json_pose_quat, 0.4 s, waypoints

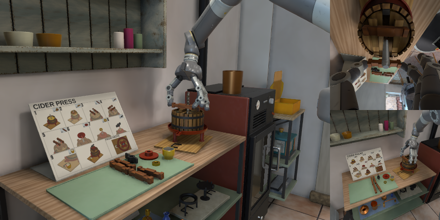R 688 44 182, -11 37 -92, -96 -27 1, 86, tips 0 -57 176, 30 95 176, 0 52 178, -30 95 176. Camera -27 891 381, 68 -70 -20, -72 -70 0
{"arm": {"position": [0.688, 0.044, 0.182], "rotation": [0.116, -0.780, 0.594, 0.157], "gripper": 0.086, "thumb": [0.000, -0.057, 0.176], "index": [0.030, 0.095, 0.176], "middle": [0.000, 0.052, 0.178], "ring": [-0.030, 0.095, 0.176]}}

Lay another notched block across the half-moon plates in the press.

{"arm": {"position": [0.694, 0.014, 0.178], "rotation": [0.115, -0.785, 0.588, 0.158], "gripper": 0.071, "thumb": [0.000, -0.041, 0.175], "index": [0.030, 0.096, 0.176], "middle": [0.000, 0.028, 0.175], "ring": [-0.030, 0.096, 0.176]}}
